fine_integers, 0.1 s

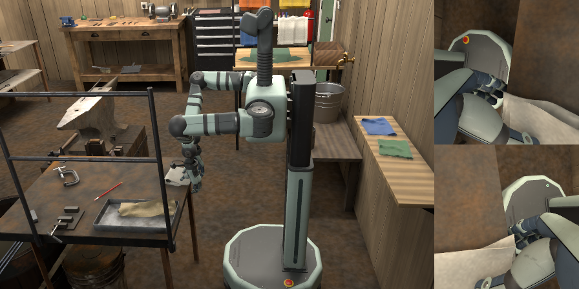R 411 -54 709, 49 35 -80, -70 -39 -60, 67, tips 13 0 104, 17 80 107, 4 78 105, -10 78 102. L 409 46 709, 49 -35 -80, 70 -39 60, 69, tips 13 2 105, 18 -78 106, 3 -80 106, -11 -78 102. Base. Camera 62 1497 1724, 12 -87 -47, -99 -11 -4
41074,-5439,70924,-21920,12579,-3497,6650,1266,-16,10406,1716,8002,10654,357,7787,10511,-1029,7808,10208,40857,4596,70891,21940,12634,3578,6911,1278,229,10465,1766,-7850,10585,310,-8035,10560,-1075,-7769,10170,0,0,0

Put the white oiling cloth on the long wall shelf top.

40866,-5295,70940,-21628,12498,-3662,5823,1267,608,10504,1718,8214,10562,357,7559,10511,-1030,7676,10209,40626,4456,70962,21628,12469,3716,6296,1277,-166,10466,1766,-7615,10586,310,-7644,10562,-1076,-7446,10170,5,-14,1
